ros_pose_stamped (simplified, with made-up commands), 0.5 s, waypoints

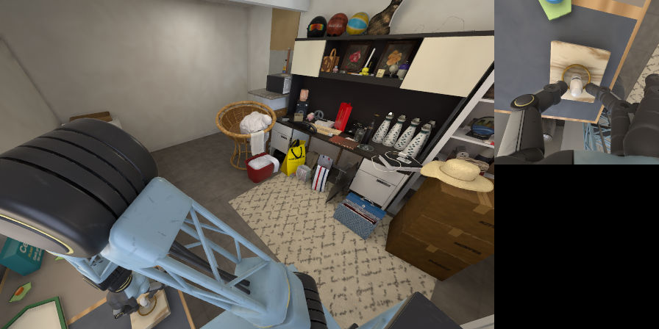R 401 403 95, 0 -1 -100, 25 -97 1, 32, tips 0 -29 176, 30 120 161, 0 27 178, -30 119 162. Base. Camera 17 160 893, 70 -41 -58, -50 -87 0
pose: {position: {x: 0.4007, y: 0.4033, z: 0.0950}, orientation: {x: 0.992, y: 0.128, z: -0.002, w: 0.003}}
gripper: {position: 0.0323}
thumb: {thumb_x: 0.0000, thumb_y: -0.0290, thumb_z: 0.1758}
index: {index_x: 0.0303, index_y: 0.1202, index_z: 0.1606}
middle: {middle_x: 0.0000, middle_y: 0.0266, middle_z: 0.1777}
ring: {ring_x: -0.0303, ring_y: 0.1185, ring_z: 0.1625}
base: {forward: 0.0000, left: 0.0000, turn_left: 0.000}

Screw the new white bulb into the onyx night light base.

pose: {position: {x: 0.4004, y: 0.4031, z: 0.0944}, orientation: {x: 0.774, y: 0.633, z: -0.002, w: 0.001}}
gripper: {position: 0.0330}
thumb: {thumb_x: 0.0000, thumb_y: -0.0300, thumb_z: 0.1761}
index: {index_x: 0.0303, index_y: 0.1248, index_z: 0.1567}
middle: {middle_x: 0.0000, middle_y: 0.0267, middle_z: 0.1777}
ring: {ring_x: -0.0303, ring_y: 0.1257, ring_z: 0.1558}
